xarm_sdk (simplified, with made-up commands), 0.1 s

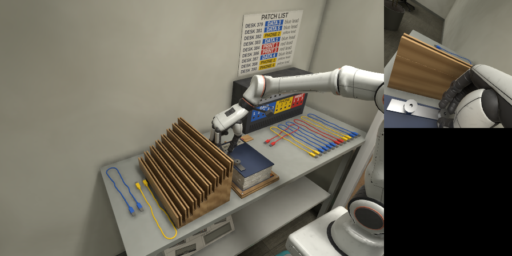R 524 236 122, -1 1 -100, 26 96 1, 16, tips 21 44 176, 34 82 178, 9 82 178, -14 58 83, -30 58 75. Base. Camera -99 695 705, 76 -37 -53, -45 -89 -1
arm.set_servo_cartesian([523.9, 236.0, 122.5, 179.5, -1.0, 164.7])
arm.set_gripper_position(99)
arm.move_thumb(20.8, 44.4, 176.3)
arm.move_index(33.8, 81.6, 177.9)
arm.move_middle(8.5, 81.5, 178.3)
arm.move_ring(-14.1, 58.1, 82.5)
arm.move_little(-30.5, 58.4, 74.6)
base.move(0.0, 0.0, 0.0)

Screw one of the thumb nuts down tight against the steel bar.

arm.set_servo_cartesian([523.1, 235.8, 122.7, 179.1, 0.0, 148.7])
arm.set_gripper_position(5)
arm.move_thumb(21.9, 52.4, 174.3)
arm.move_index(33.0, 77.6, 176.5)
arm.move_middle(8.7, 74.4, 175.3)
arm.move_ring(-14.1, 60.1, 79.5)
arm.move_little(-30.2, 59.0, 72.5)
base.move(-0.2, -0.2, 0.0)
